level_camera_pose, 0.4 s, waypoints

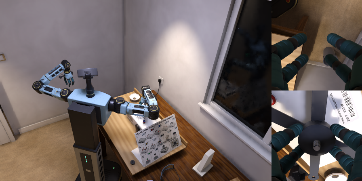R 119 1342 1513, 0 100 0, -100 0 1, 37, tips 20 -26 130, 19 27 130, -19 27 130, -19 -26 130. L -615 1207 1691, 0 100 0, -70 0 71, 28, tips 19 22 131, 19 -22 131, -19 -21 131, -19 21 131. Base. Camera 1607, 2 60 80, 100 -3 0
R530836628500600500400500501037t500500500i500500500m500500500r500500500 L346802673500600500430500571028t500500500i500500500m500500500r500500500 B500500500

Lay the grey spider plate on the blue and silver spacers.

R529836628501600500400501501022t498520494i502467485m502467486r502532486 L346802673500600500430500571029i500499500r500499499
